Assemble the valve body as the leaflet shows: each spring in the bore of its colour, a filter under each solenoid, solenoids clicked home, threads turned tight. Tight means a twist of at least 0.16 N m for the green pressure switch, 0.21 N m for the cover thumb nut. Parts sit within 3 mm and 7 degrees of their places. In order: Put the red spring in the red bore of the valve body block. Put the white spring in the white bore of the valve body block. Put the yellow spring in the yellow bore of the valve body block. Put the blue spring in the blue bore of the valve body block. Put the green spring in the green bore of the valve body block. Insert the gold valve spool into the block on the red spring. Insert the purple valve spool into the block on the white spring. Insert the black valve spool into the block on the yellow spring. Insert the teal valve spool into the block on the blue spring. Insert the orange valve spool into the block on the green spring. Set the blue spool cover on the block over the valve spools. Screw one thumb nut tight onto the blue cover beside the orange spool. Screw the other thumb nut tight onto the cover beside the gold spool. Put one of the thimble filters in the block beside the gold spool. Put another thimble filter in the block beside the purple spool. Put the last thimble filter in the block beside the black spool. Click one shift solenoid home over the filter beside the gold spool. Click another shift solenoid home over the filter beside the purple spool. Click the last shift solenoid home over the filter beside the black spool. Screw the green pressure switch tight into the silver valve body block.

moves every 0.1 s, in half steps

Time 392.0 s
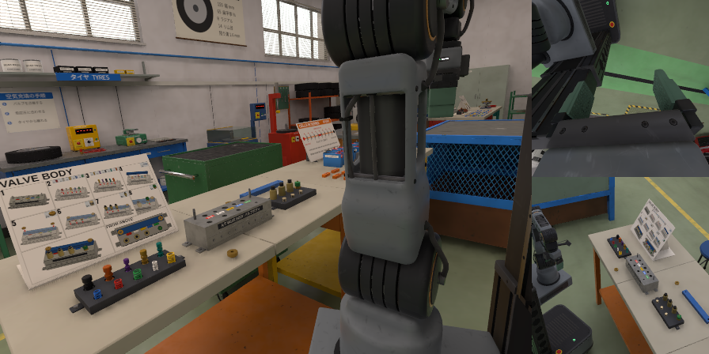C514 R583512396499600499531501595094e533480330

hold
B498500497
B494500488
B489500476
B484501464
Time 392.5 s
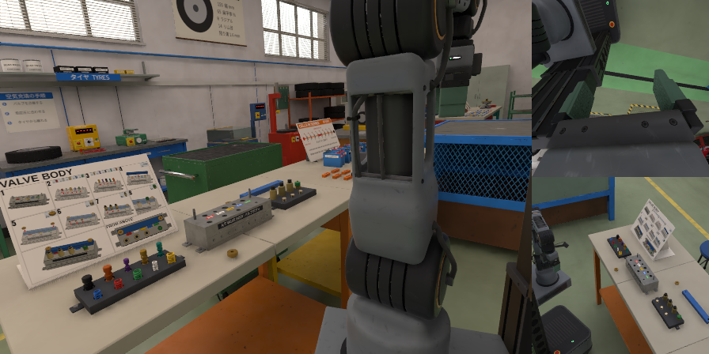C514 R589512393499600499535501594094e536480330

B478501454
B474501446
B470502438
R501500499 B467502430
B465502427
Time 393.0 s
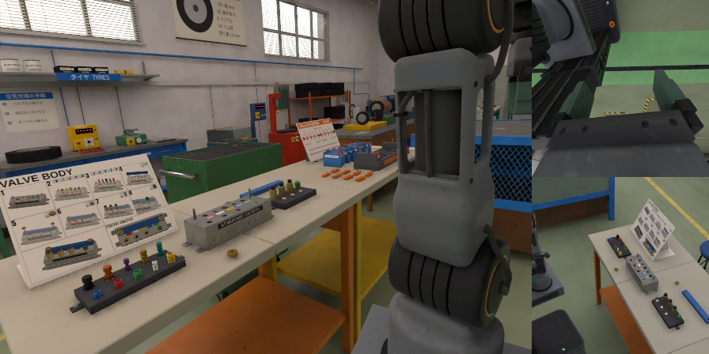C514 R616512377499600500556501583094e548480329

B464503426
B463503423
B463503425
B464503428
B467502432
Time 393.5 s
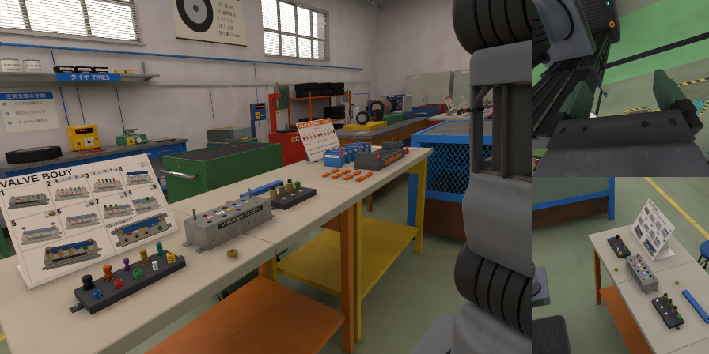C514 R643512349499600500577501563094e564480323

B470502439
B473502445
B477501453
B482501465
B488501475
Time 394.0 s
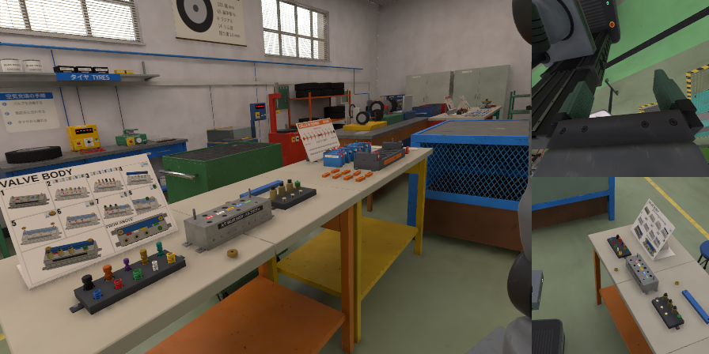C514 R656512329499600500587501548094e574480316

B493501485
R499500504 B500500494
B509500495
B520500490
B531500482
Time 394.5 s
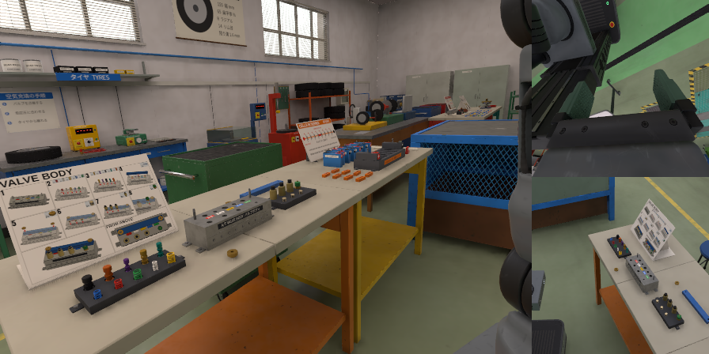C514 R654512331499600500589501546094e573480319

B541499476
R499500501 B549499472
B556499470
B562498468
B565498466
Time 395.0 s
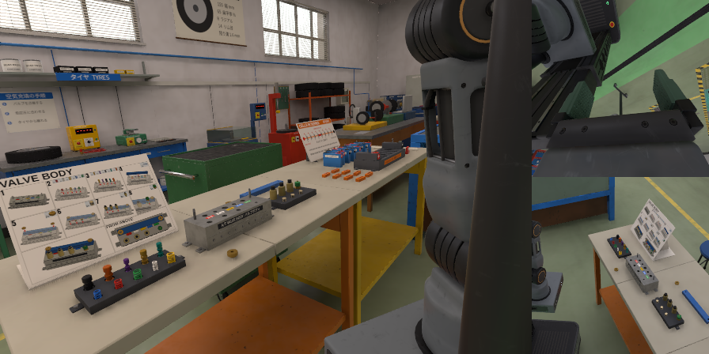C514 R644512352499600500593501536094e563480346

B566498467
B565498468
B563498468
B558498471
B552498474
